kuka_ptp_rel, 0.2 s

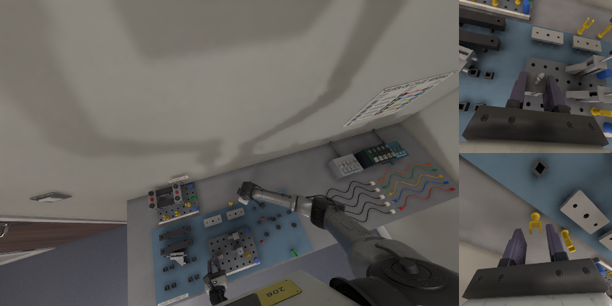R joints 16 26 -64 81 28 -68 7, 338 -150 88, 0 0 -100, -72 69 0, 36. L joints -5 26 -99 87 -64 -82 -60, 86 104 113, 82 -2 -57, -2 -100 1, 30. Torso joints 744. Base. Camera 218 -19 1011, 41 -13 -90, -30 -95 0

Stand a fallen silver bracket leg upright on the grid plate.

R: PTP_REL {A1 -0.84, A2 -0.96, A3 1.41, A4 -1.76, A5 -0.72, A6 0.69, A7 3.33}
L: PTP_REL {A1 0.01, A2 -0.23, A3 0.04, A4 -0.80, A5 -0.25, A6 0.19, A7 0.62}
L: GRIP(0.3)
